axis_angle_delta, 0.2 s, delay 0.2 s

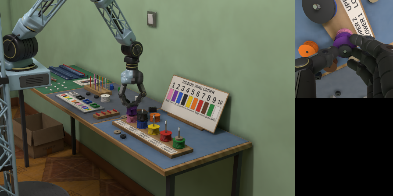R 545 -257 120, 0 0 -100, -90 44 0, 24, tips 0 -22 175, 30 19 177, 0 25 178, -30 19 177. Base. Camera -384 -2140 821, 45 84 -31, 88 -47 1

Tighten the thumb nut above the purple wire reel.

position: 0.0 -0.2 0.0; rotation: 0.00 0.00 -1.00 48.5; gripper: 0.7; thumb: 0.0 2.2 -0.9; index: 0.0 -1.1 -0.3; middle: 0.0 -1.8 -0.6; ring: 0.0 -1.1 -0.3
base: 0.0 0.0 0.0
